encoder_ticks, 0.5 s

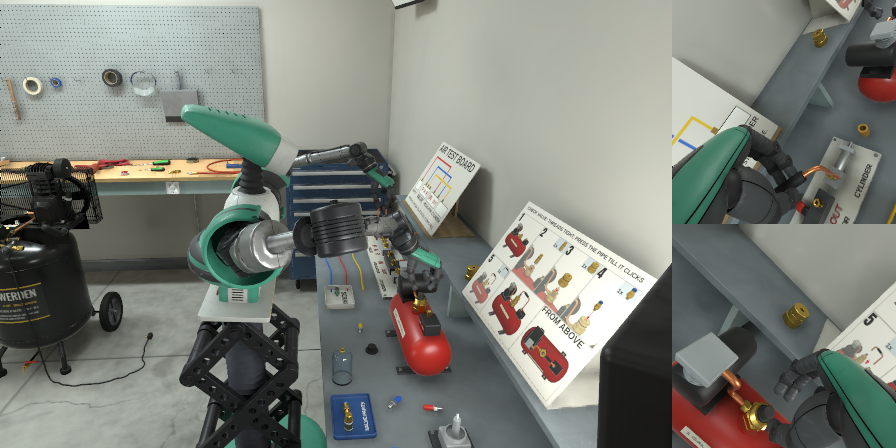R joints 128 42 -124 118 -109 54 -107, 486 -90 222, -1 0 -100, 98 18 -1, 26, tips 15 27 124, 24 68 125, 7 68 125, -10 40 66, -22 39 59. L joints 85 91 -64 113 101 -68 -7, 443 351 302, 1 0 -100, -87 50 -1, 8, tips 16 -35 124, 24 -58 125, 6 -58 125, -10 -43 56, -22 -42 51. Torso joints 299. Base. Camera 184 -1119 818, 6 93 -37, 100 -6 0
3508,2521,638,3392,813,2666,836,26,15,27,124,24,68,125,7,68,125,-10,40,66,-22,39,59,3012,3078,1316,3333,3193,1276,1966,8,16,-35,124,24,-58,125,6,-58,125,-10,-43,56,-22,-42,51,299,0,0,2048

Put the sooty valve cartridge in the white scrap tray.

3487,2507,611,3394,765,2643,876,24,16,28,124,24,67,125,7,66,125,-10,40,67,-21,39,60,3012,3078,1315,3333,3193,1277,1966,0,17,-47,119,23,-51,123,5,-52,123,-10,-43,56,-22,-42,51,299,0,0,2048
